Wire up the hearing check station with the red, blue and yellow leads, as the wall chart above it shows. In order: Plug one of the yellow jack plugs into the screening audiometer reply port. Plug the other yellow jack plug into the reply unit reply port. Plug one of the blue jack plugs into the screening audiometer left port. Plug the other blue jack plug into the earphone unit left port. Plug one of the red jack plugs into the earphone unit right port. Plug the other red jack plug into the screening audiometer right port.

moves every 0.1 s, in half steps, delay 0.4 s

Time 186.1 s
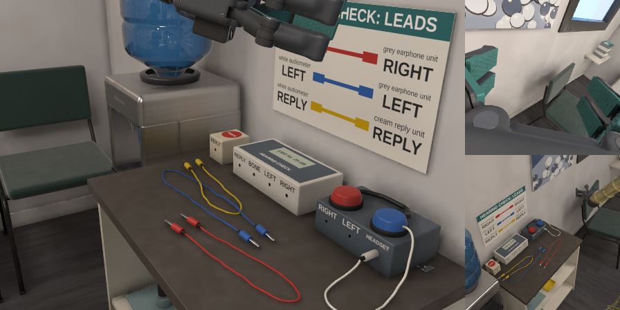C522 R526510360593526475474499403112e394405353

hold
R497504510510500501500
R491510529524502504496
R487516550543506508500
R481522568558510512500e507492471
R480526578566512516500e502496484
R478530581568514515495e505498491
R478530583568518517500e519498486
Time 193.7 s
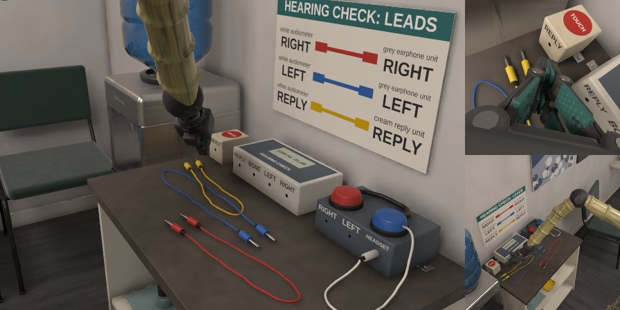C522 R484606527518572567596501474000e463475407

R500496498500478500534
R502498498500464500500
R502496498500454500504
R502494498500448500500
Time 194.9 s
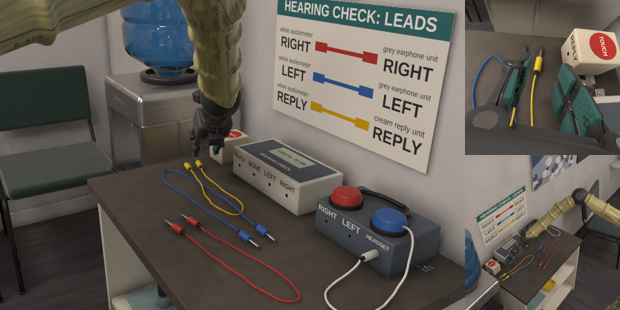C522 R484606526479572566595500530039e487491392

hold
hold
hold
R493514515500500500482
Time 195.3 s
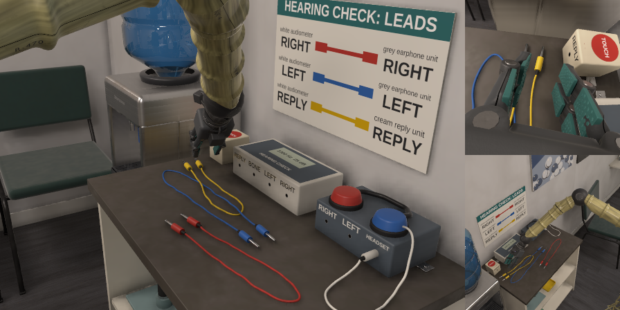C522 R484606527479572566595500531042e488492391

R487532531
R481548546500502502500
R481554550
R484546542
R489532531
R494516517
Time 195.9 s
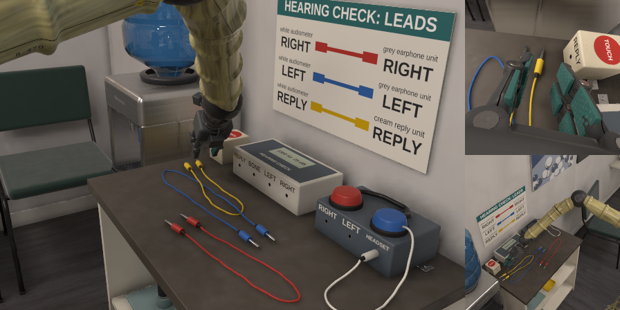C522 R482611531478572566595500531024e485498397

Re502512502
hold
hold
R500500500500500500475
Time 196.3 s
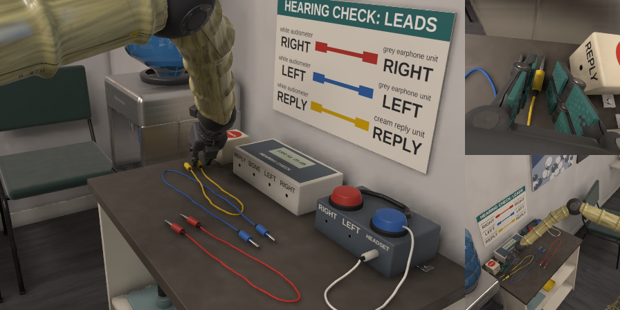C522 R479620539478572566595501530024e481506404

hold
hold
hold
R500494498
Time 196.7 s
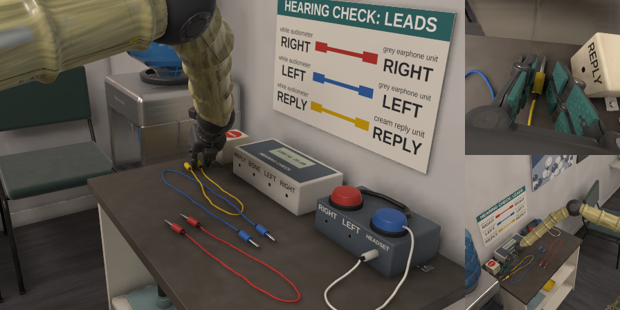C522 R479620539478572566595501530024e482507403

R501472494500506500500
R503448488500516500500
R506440475500536500500
R508448463498552500500
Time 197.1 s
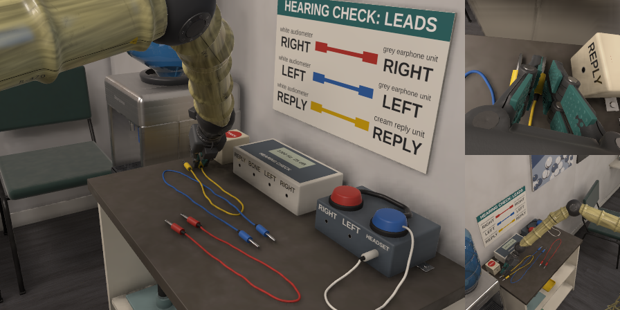C522 R479620539478572566595501530012e482507403

R510464457498560500500
R512480455498564500500
R514492454498566500500
R517498454498566500500e362430562
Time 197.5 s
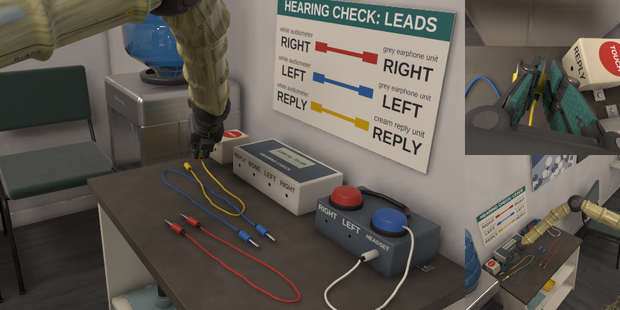C522 R480610535491571570599501512012e477489402

R518502456498564498500e346450572
R514504460496560498500
R515510466496556498500
R516510474498550498500e365508560
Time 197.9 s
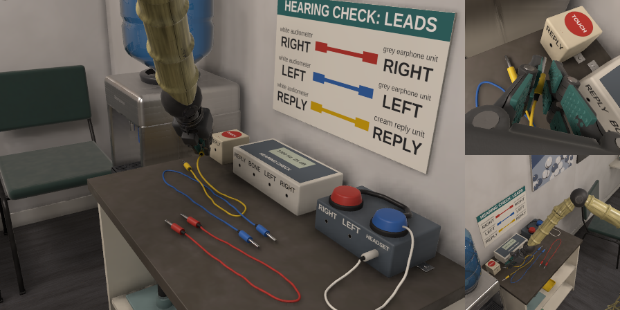C522 R484606526522572566594502466012e457471410

R516514480500546498500e418520540
R523526488500538498500e471532527
R522538498500528500500e512542517
R514528503500516500500e521530508
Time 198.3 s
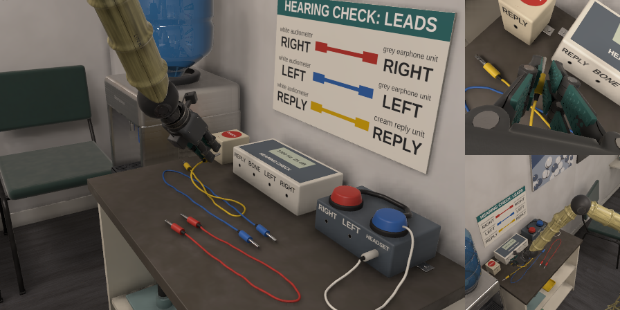C522 R488607517547572551573501431012e429468423

hold
hold
R496498500500500500500
hold
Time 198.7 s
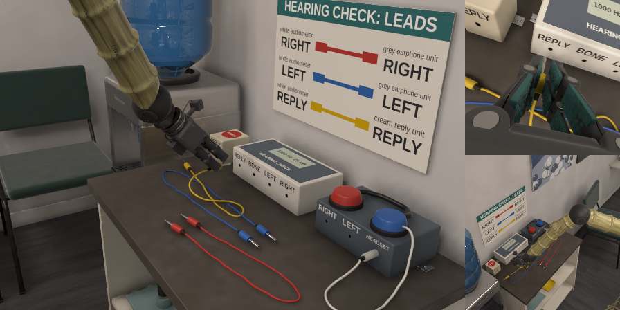C522 R492612515559572537553501415012e427475426

R500502500
hold
hold
R502498502
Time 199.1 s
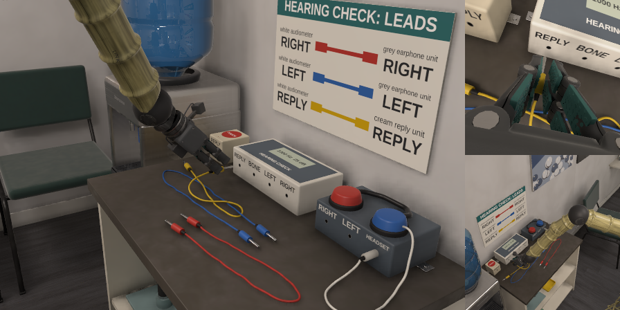C522 R492612515559572537552500415012e427475426

R508500503e518502494
R510498503e527502491
R512498503e527502491
R511496505e523504494
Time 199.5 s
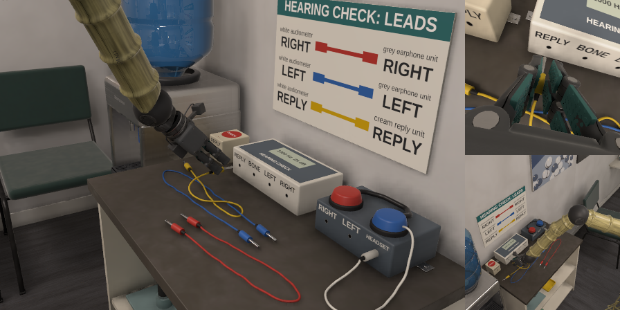C522 R492613515559572537552500415012e428475426

R509498505e523504494
R511498505500502500500
R513500505
R509500505
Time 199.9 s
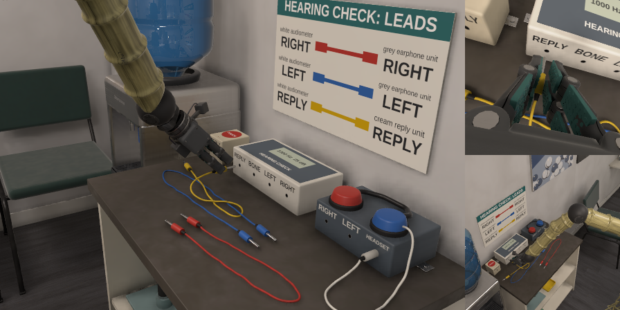C522 R494612516559572536552500415012e433475425

R509498505
R509498505
R509498505
hold
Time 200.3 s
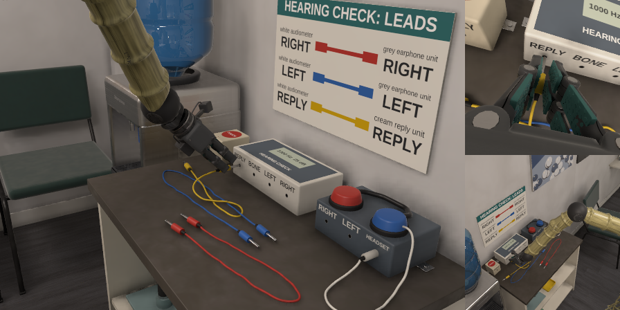C522 R497612517559572536551500414012e436477424

hold
hold
hold
hold
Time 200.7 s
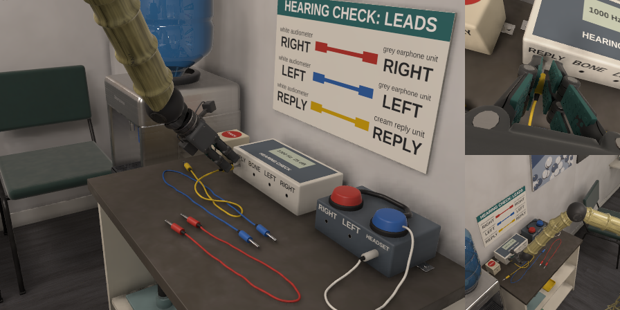C522 R498612518559572536552500414012e437477424

R500498498
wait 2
R500500496507502487500e487506507
R499500494515502472500e487514511
R498500496521500466500e509524507
R500498498521500466500e532532501
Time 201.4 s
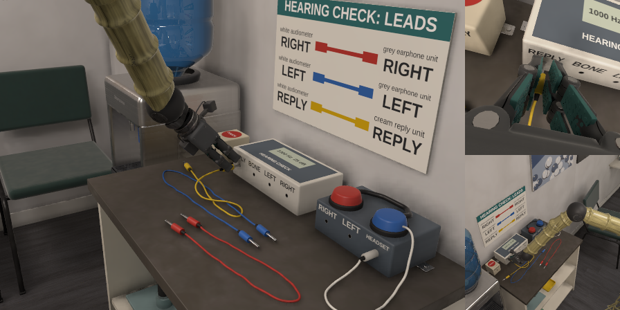C522 R498612518559572536552501414012e437477424

R502500500521502466500e546544497
R506498501521502468500e546548497
R506500501514502479500
Re512516501
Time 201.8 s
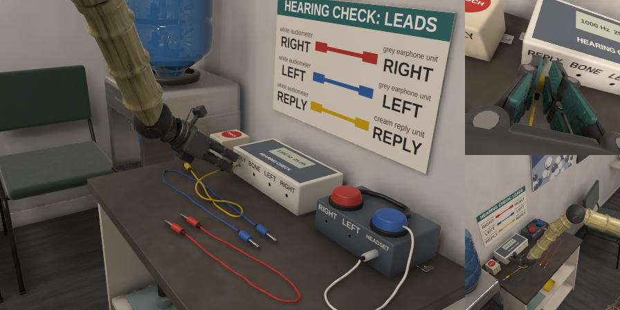C522 R497612518573552545552500415012e439482425

R504498500502500496500
hold
hold
R515498507
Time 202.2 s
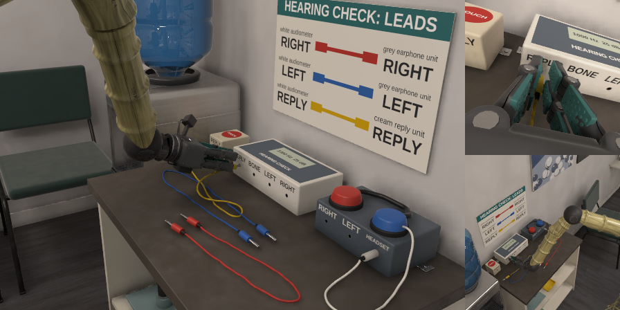C522 R497612518579537548552501414012e445488425

R523498512
R527498513
R532500515
hold
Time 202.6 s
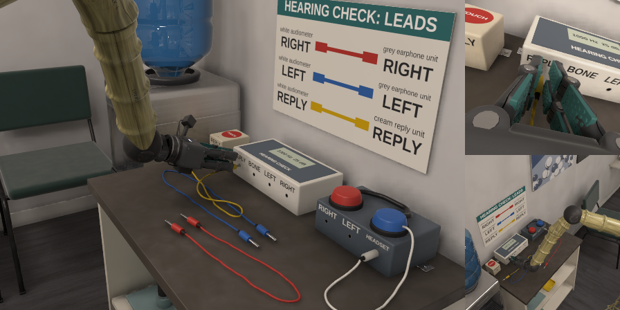C522 R498612518579537549552501415012e446489425

hold
hold
R506498497
R497498494
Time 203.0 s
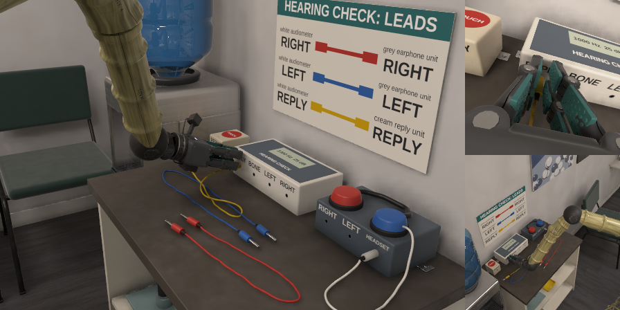C522 R501612520579537549552501415012e447490424

hold
R497498494
hold
hold
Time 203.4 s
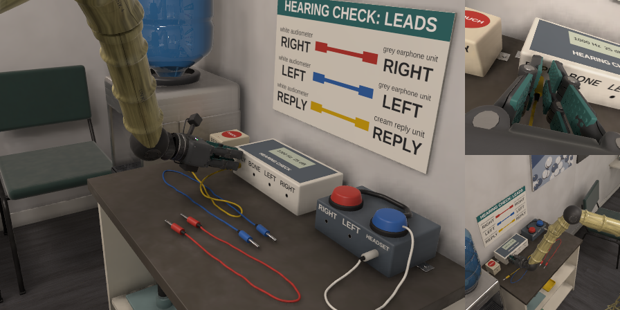C522 R501612520579536549552501415012e447490424

R500498498500500500500
hold
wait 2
R500498500
hold
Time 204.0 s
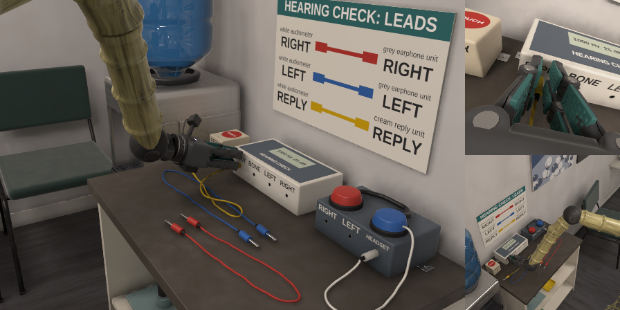C522 R501612520579536549553501415012e447490424

hold
hold
hold
hold
hold
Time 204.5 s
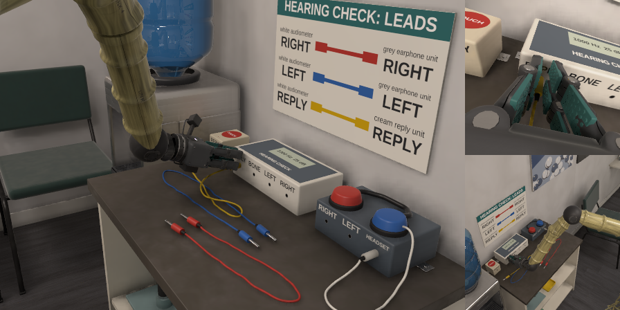C522 R501612520579536549552501415012e447490424

hold
R500500500500500500515
R500500498
R499500494
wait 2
R500500500500502500500
hold
